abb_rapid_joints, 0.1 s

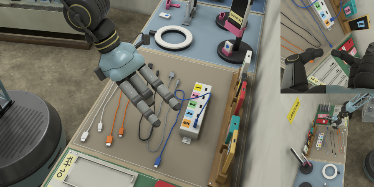R joints 14 39 6 102 -15 9 41, 860 -125 153, 50 -6 -87, 68 -59 43, 22, tips 0 -23 158, 30 125 157, 0 22 160, -30 122 159. Torso joints 523. Camera 1022 -598 721, -23 64 -73, 94 33 -1
MoveAbsJ [13.8,39.2,6.1,102.0,-15.1,9.2,41.3], vmax, fine, tool0;
g_MoveTo 21.5;
Set_thumb [0.0,-23.2,157.7];
Set_index [30.3,124.8,157.0];
Set_middle [0.0,21.7,160.1];
Set_ring [-30.3,122.2,159.3];
Set_torso [522.6];

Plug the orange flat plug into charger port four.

MoveAbsJ [11.9,38.8,3.5,102.8,-19.0,12.2,38.0], vmax, fine, tool0;
Set_thumb [0.0,-23.5,157.8];
Set_index [30.3,124.7,157.1];
Set_middle [0.0,21.9,160.0];
Set_ring [-30.3,125.8,155.7];
